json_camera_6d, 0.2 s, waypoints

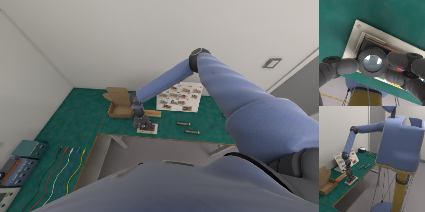R -148 181 955, -1 57 82, 96 -22 17, 41, tips 0 -32 158, 15 31 159, -15 31 160. Base. Head -5 55. Camera 934, 0 -57 -82
{"arm": {"position": [-0.148, 0.181, 0.955], "rotation": [-0.273, -0.789, 0.550, 0.962, -0.216, 0.168], "gripper": 0.041, "thumb": [0.000, -0.032, 0.158], "index": [0.015, 0.031, 0.159], "middle": [-0.015, 0.031, 0.160]}, "base": [0.000, 0.000, 0.000], "head": [-0.087, 0.960]}

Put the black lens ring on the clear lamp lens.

{"arm": {"position": [-0.147, 0.180, 0.957], "rotation": [0.150, -0.811, 0.566, 0.989, 0.132, -0.073], "gripper": 0.026, "thumb": [0.000, -0.026, 0.156], "index": [0.015, 0.026, 0.158], "middle": [-0.015, 0.027, 0.159]}, "base": [0.000, 0.000, 0.000], "head": [-0.087, 0.960]}
